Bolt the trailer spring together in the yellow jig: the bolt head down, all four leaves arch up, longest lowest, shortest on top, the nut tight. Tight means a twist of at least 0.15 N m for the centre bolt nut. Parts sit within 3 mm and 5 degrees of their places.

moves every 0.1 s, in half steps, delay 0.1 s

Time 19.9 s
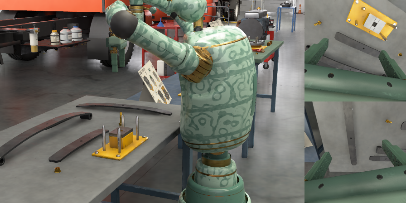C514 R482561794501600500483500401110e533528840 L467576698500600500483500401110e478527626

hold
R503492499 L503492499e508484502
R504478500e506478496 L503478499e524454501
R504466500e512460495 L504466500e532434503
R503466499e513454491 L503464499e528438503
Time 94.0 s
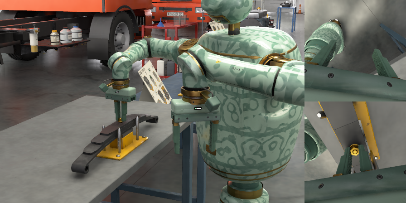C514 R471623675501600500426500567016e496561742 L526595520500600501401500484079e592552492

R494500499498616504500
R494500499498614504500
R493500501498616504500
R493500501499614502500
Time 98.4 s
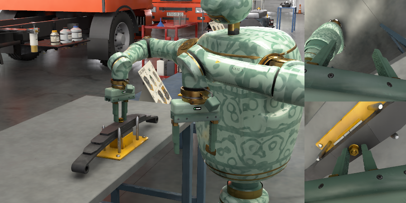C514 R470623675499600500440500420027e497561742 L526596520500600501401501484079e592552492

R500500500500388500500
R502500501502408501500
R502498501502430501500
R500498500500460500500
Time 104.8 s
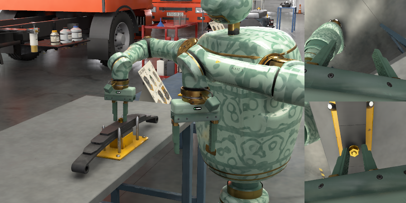C514 R470624675500600500400500501027e497561742 L526596520500600501401500484079e592552492

R502498501502384501500
R502500501502386501500
R500500500502384501500
R500500500503384499500
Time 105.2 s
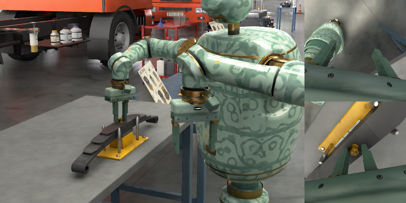C514 R470624675499600500432499427027e497561742 L526596520500600501401500484079e592552492

R500498500503386499500
R500498500500396500500
R502498501500416500500
R502500501500446500500
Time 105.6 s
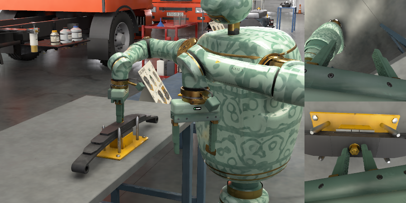C514 R470624675499600499503499400027e497561743 L526596520500600501401501484079e592552492

R500500500500476500500
hold
hold
R502500501500500500473
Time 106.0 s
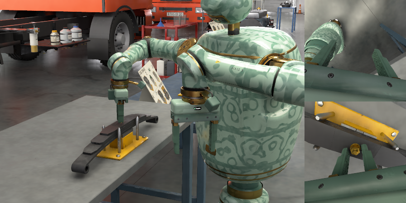C514 R470624675500600499520499402027e497561743 L526596520500600501401501484079e592552492

hold
hold
hold
R502500501500526500500
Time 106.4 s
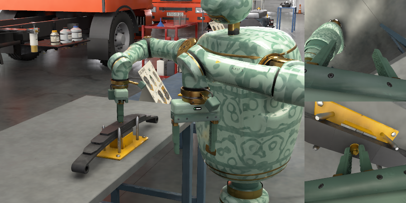C514 R470624675499600499520499402016e497561743 L526596520500600501401501484079e592552492

R502500501500570500500
R502500501500604500500
R500500500498614499500
R500500500498614499500
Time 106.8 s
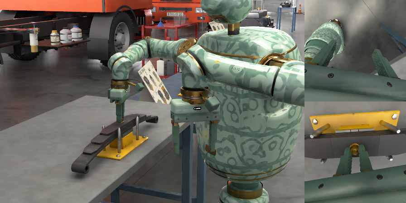C514 R470624675499600500458500409016e497561742 L526596520500600501401500484079e592552492

R501500498497616501500
R499500497497618501500
R499500497497616501500
R497500496497616501500
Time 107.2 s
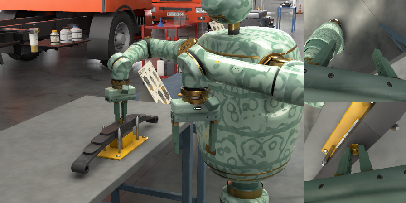C514 R471624676500600501405501470016e496561742 L526595520500600501401500484079e592552492

R497500496496614503500
R497500496496616503500
R495500497498614504500
R495498497499616502500
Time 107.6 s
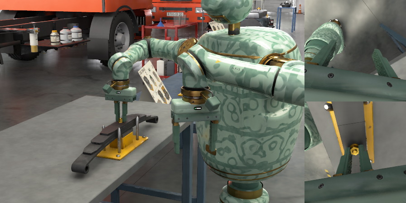C514 R471624676501600500414500551016e497561742 L526595520500600501401500484079e592552492

R493500496498616504500
R492500498498616504500
R492500498498616504500
R491500500498616504500
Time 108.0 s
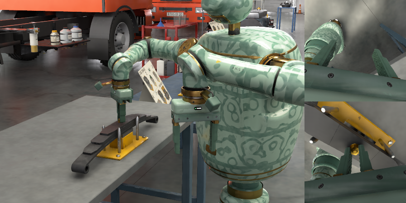C514 R471624675501600500479500598016e497561742 L527595520500600501401500484079e592552492

R491500500498616504500
R493500501499616502500
R492500503499618502500
R492500503499616502500
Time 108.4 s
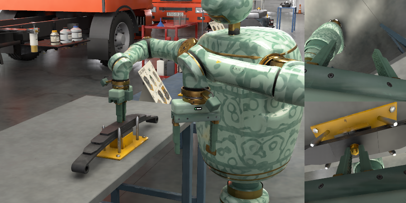C514 R471624675501600500559500581016e496561742 L526596520500600501401500484079e592552492

R492500503501616503500
R494500504501616503500
R493500505499616502500
R495500506499602502500
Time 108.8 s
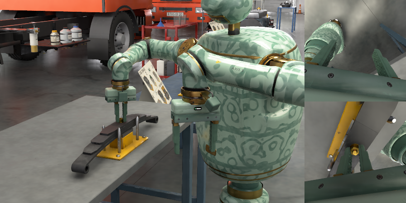C514 R471624675501600500599499511016e496562742 L526596520500600501401500484079e592552492

R495498504499584502500
R495498504501554503500
R497498505501526503500
hold
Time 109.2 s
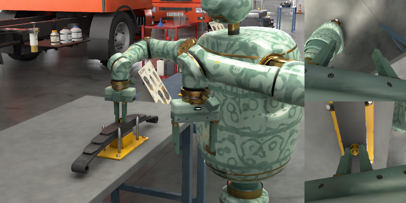C514 R471624675500600499595500469016e496561742 L526596520500600501401501484079e592552492

hold
R497498505502500501511
hold
hold
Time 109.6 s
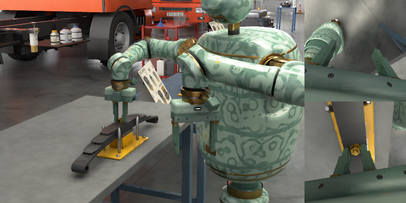C514 R470624675500600500595500468027e497561742 L526596520500600501401500484079e592552492

hold
R500500500500490500500
R500500500500452500500
R500500500502412501500
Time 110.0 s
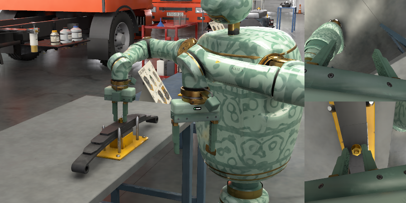C514 R470624675500600500598500481027e497561742 L526596520500600501401501484079e592552492

R502498501502390501500
R502498501502384501500
R500500500500384500500
R500500500500382500500
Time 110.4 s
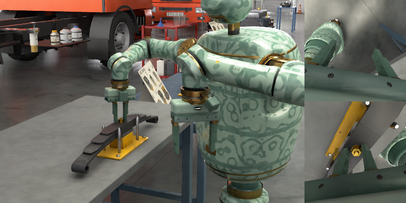C514 R470624675500600500581500558027e497561742 L526596520500600501401500484079e592552492

R500500500502384501500
R502498501502384501500
R502500501502386501500
R500500500500386500500
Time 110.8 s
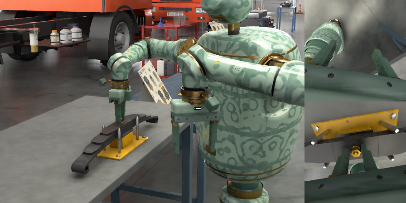C514 R470624675500600500512500599027e497561742 L526596520500600501401501484079e592552492

R500500500500384500500
R500498500502384501500
R502498501502384501500
R500500500502386501500
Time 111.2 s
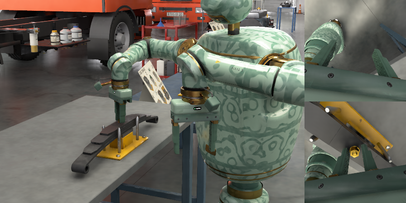C514 R470624675499600500434500575027e496561742 L526596520500600501401501484079e592552492

R500500500500384500500
R500500500500384500500
R502498501502384501500
R502498501502384501500
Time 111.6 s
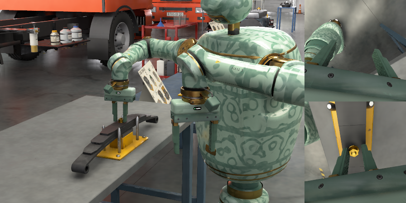C514 R470624675499600500400499491027e497561742 L526596520500600501401501484079e592552492

R500500500502384501500
R500500500502386501500
R500500500502384501500
R500498500503384499500
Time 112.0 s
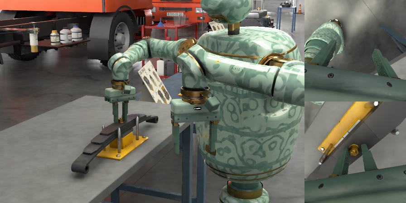C514 R470624675499600500432499427027e497561742 L526596520500600501401501484079e592552492

R500498500503384499500
R500498500500388500500
R502500501500406500500
R502500501502430501500
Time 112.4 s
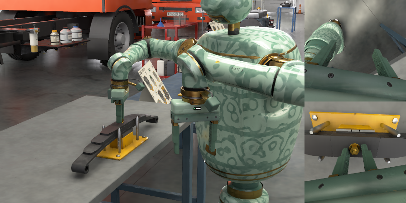C514 R470624675499600499503499400027e497561743 L526596520500600501401501484079e592552492

R500500500502460501500
hold
hold
R502498501500502500473
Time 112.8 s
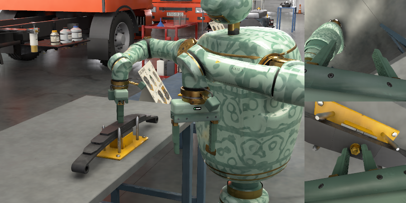C514 R470624675499600500520500402027e497561742 L526596520500600501401501484079e592552492

hold
hold
hold
R500500500500506500500
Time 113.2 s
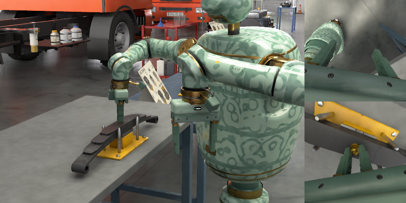C514 R470624675499600500520500402016e497561742 L526596520500600501401501484079e592552492

R500500500498544499500
R500500500498584499500
R500500500498606499500
R500500500498608499500
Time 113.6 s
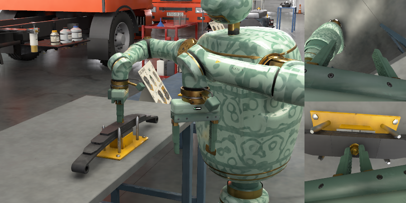C514 R470624675500600500461500408016e497561742 L526596520500600501401500484079e592552492

R500500500497610501500
R501500498497612501500
R499500497497610501500
R499500497497608501500
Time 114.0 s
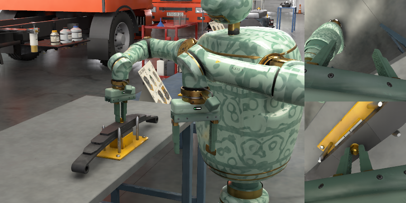C514 R470624676500600500411500455016e497561742 L526595520500600501401500484079e592552492

R497500496497610501500
R497500496499610502500
R496500495499610502500
R495500497498610504500
